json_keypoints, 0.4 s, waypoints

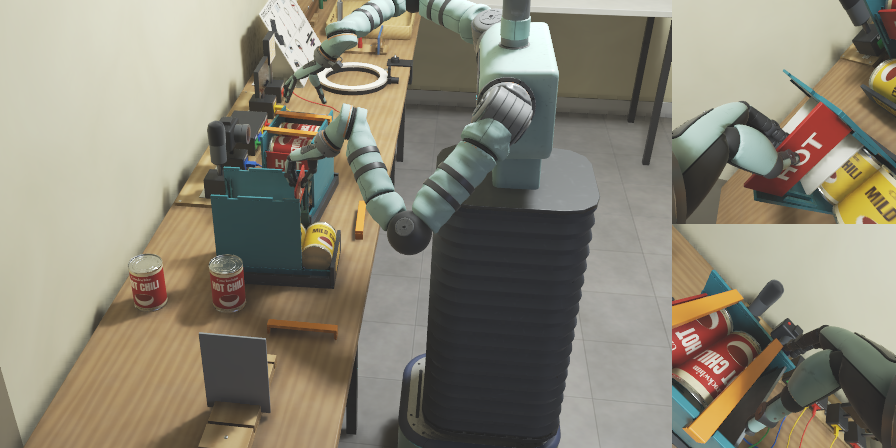R 528 -205 271, 0 0 -100, 100 0 0, 81, tips 13 -10 103, 18 89 104, 3 90 105. L 475 186 235, 13 3 -99, -99 -1 -13, 0, tips 13 -33 103, 18 -43 105, 3 -43 105. Base. Camera 149 1838 1177, 12 -84 -53, -99 -14 -1
{"right": {"points": [528.1, -205.1, 391.4, 477.6, -205.1, 271.5, 578.2, -205.1, 271.3], "thumb": [12.6, -10.3, 103.3], "index": [17.8, 89.0, 104.3], "middle": [3.4, 89.6, 105.3]}, "left": {"points": [459.2, 182.4, 354.3, 465.4, 186.3, 234.1, 485.3, 186.4, 236.8], "thumb": [12.6, -32.8, 103.1], "index": [17.7, -43.4, 104.8], "middle": [3.2, -43.5, 105.0]}, "base": [0.0, 0.0, 0.000]}

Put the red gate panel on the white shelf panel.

{"right": {"points": [528.3, -205.3, 391.4, 477.7, -205.2, 271.5, 578.3, -205.2, 271.3]}, "left": {"points": [458.3, 182.9, 341.5, 465.1, 186.2, 221.3, 484.9, 186.3, 224.1], "thumb": [18.7, -69.8, 77.6], "index": [15.1, -16.2, 86.1], "middle": [4.6, -27.1, 94.1]}}
